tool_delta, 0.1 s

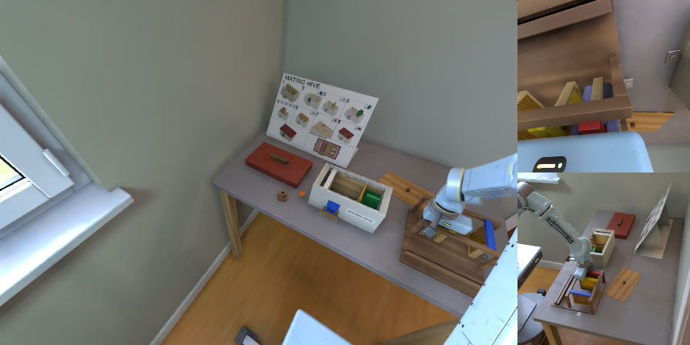R 507 597 341, -1 100 -1, -84 0 54, 13. Base. Camera 640, 0 72 69, 100 0 0

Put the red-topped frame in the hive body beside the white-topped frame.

R499500477501498500487
